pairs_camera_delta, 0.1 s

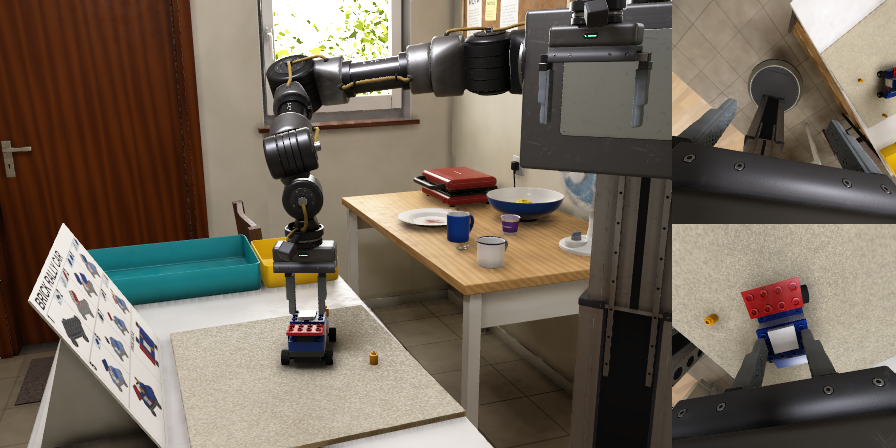R -53 152 1199, 2 97 26, -100 0 8, 43. L 349 -148 897, 3 97 25, -82 -12 56, 110. Base. Camera 560, -3 -97 -25

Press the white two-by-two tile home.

R: position x=-1 y=-6 z=-3 rotation rx=+0.0 ry=+0.1 rz=+0.0 | L: position x=+0 y=+0 z=+0 | base forward=+0 left=+0 turn_left=+0.0
